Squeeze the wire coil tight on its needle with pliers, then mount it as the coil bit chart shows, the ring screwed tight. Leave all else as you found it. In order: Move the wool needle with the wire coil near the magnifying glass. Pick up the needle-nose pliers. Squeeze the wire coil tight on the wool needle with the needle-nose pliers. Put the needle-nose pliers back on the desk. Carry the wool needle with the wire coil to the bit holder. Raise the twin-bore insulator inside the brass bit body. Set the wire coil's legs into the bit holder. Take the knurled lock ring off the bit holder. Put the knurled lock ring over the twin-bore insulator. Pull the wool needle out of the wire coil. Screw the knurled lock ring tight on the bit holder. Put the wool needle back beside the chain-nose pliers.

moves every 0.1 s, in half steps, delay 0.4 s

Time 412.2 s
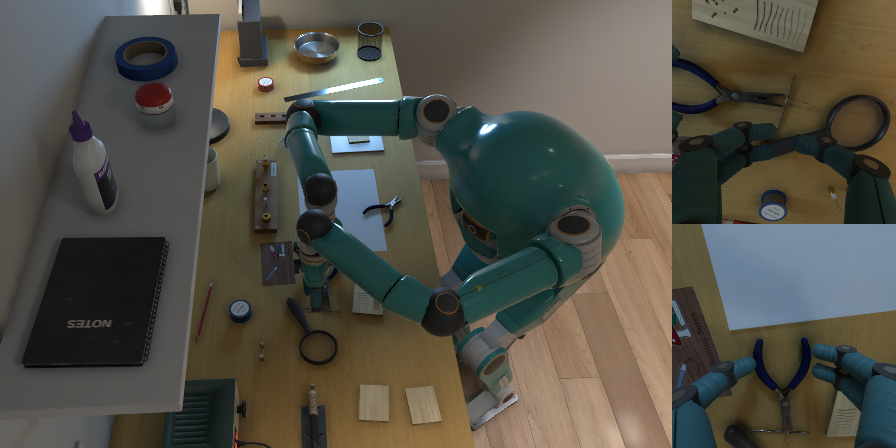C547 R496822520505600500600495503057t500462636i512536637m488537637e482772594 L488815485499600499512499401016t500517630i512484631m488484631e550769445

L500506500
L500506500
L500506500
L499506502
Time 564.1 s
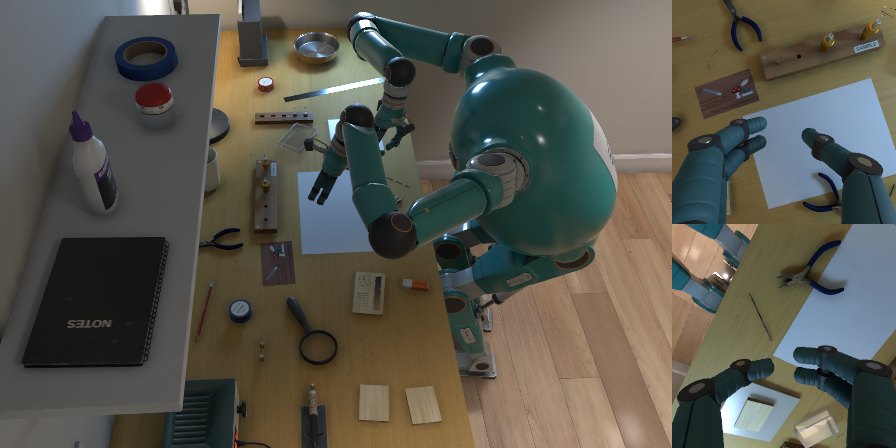C547 R533802596489599491423486438018t500482630i512517631m488517631e520758672 L491793550466594503526506596038t500528646i512473647m488473647e527750477

hold
hold
hold
hold
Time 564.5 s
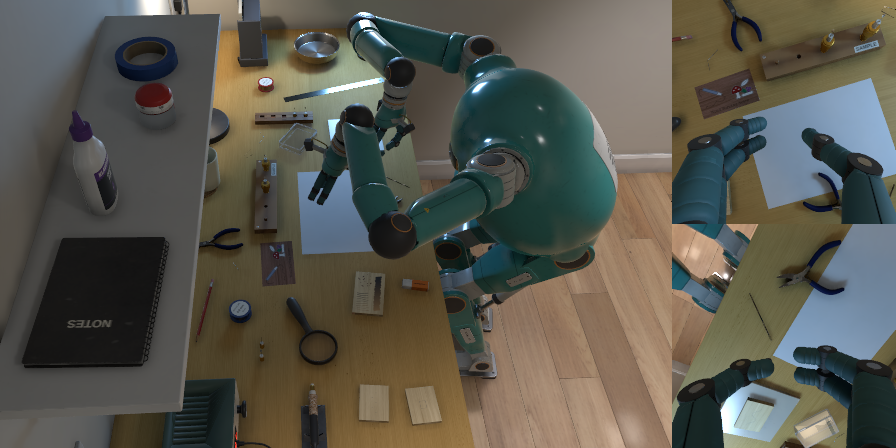C547 R533802596489599491423486438018t500482630i512517631m488517631e520758672 L491793551466594503526506596038t500528646i512473647m488473647e527750477

done
